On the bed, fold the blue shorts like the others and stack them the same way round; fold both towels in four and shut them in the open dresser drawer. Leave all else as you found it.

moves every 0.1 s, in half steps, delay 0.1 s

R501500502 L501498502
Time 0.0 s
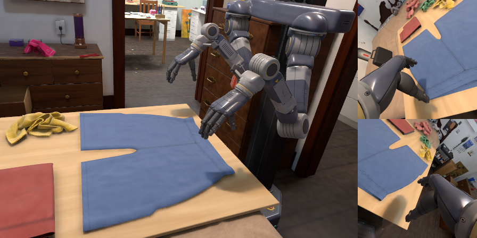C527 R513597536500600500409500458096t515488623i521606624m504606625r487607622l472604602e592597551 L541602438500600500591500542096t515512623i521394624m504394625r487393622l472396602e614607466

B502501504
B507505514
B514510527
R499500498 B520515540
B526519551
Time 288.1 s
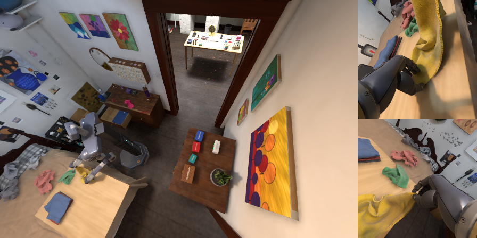C562 R127893290476597490403475497000t519546622i526559626m504554624r488551622l472553609e163881369 L159938255492599489597510521033t515477624i521429626m504428625r487428621l472426610e238895323

hold
hold
L499500504t500501500
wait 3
L500502502
L500506502
L500508502
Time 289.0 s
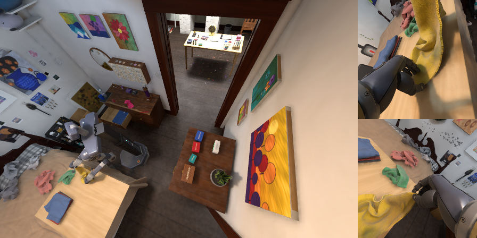C562 R127893290476597490403475497000t519546622i526559626m504554624r488551622l472553609e163881369 L159939255492599489597510521034t515478624i521429626m504428625r487428621l472426610e238895323

L500508502
Lt501500501
L500506502
L502506502t501499501
L502506502
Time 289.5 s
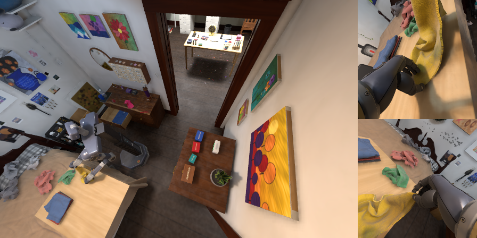C562 R127893290476597490403475497000t519546622i526559626m504554624r488551622l472553609e163881369 L159939255493599489597510521034t515478625i521429626m504428625r487428621l472426610e237895323

hold
L502506502500500502500
Lt502499499i501499499
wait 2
Li500500501
Lt501497500i499499501m500501500r500505500l500505500
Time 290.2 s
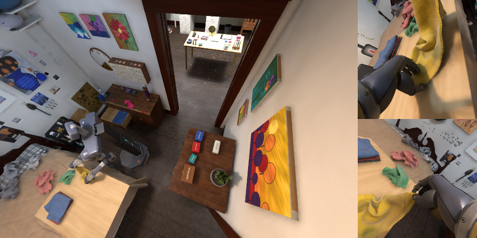C562 R127893290476597490403475497000t519546622i526559626m504554624r488551622l472553609e163881369 L159939255492599489597510521035t515478624i522428625m504428625r487428621l472426610e238895323

L500504502502500498500t501491499i499502500m500502500
L500506502507500495500t501486498i499506499m500504499
L498508502507500493500t501489498i500505499r500502500l500502500
Lt501496500r500502500l500503500
Lt500501500i500501500m500502500r500503500
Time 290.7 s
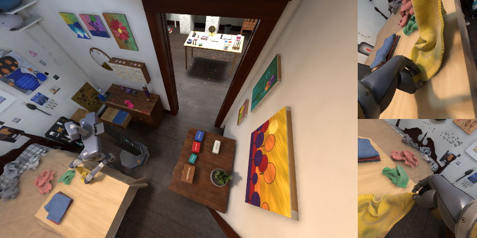C562 R127893290476597490403475497000t519546622i526559626m504554624r488551622l472553609e163881369 L158939255495600492597506521020t516468623i521432625m504432624r487434621l472432610e236895321

Lt500503501l500503500
L504506503m500501501r500501500l500501500
Lt500504501i500499500m500500501r500498500l500498500
Lt500505501r500496500l500496500
Lt500506501i500499501m500499500r500496500l500496500
Lt500502501i500498501m500500501r500502500l500502500
Lt500495499i500501500m500502500
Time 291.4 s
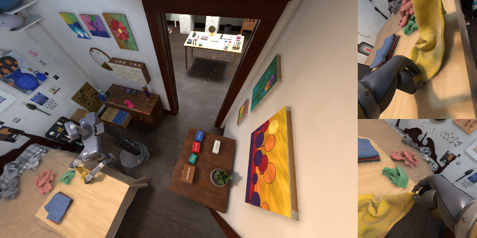C562 R127893290476597490403475497000t519546622i526559626m504554624r488551622l472553609e163881369 L158939255495600492597506521024t515471623i520432625m504432625r487432621l472430610e236895321

Lt501488497i500504499m500503499
Lt501487497i500506499m500504499r500502500l500502500
Lt501485495i500508498m500505498
Lt501490497i500508498m500505499r500502500l500502500
L506506503t501491497i500508498m500505499r500502500
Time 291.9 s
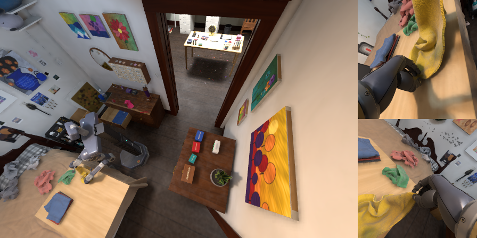C562 R127893290476597490403475497000t519546622i526559626m504554624r488551622l472553609e163881369 L158939255495600492597506521008t516459621i520435624m504436624r487436621l472434610e236895321

Lr500502500l500502500
L504506503t500499500r500502500l500503500
L504508503t499504502i500501500m500501500r500502500
Lt499507503i500499501m500501501r500502500
Lt499508503i500498501m500500501r500502500l500501500
